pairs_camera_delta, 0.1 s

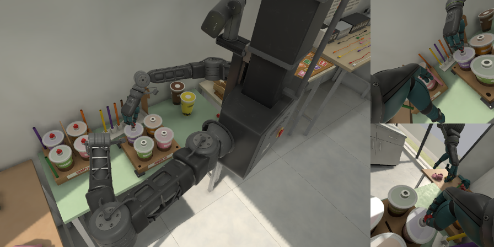R -259 -5 1281, -8 70 71, -52 58 -63, 5, tips 16 34 124, 24 55 126, 6 53 125, -11 43 56. L -349 123 1116, -6 67 74, 48 67 -57, 89, tips 14 5 124, 24 -98 126, 6 -99 125, -10 -40 66. Base. Camera 1151, 6 -67 -74

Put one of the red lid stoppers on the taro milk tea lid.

R: position x=-1 y=+6 z=+6 rotation rx=+0.0 ry=+0.0 rz=-0.1 grip=-5 thumb thumb_x=+3 thumb_y=+9 thumb_z=-2 index index_x=-2 index_y=-9 index_z=-3 middle middle_x=+0 middle_y=-1 middle_z=-1 ring ring_x=+0 ring_y=+0 ring_z=+0 | L: position x=+0 y=+0 z=+0 thumb thumb_x=+0 thumb_y=+0 thumb_z=+0 middle middle_x=+0 middle_y=+0 middle_z=+0 ring ring_x=+0 ring_y=-1 ring_z=-1 | base forward=+0 left=+0 turn_left=+0.0
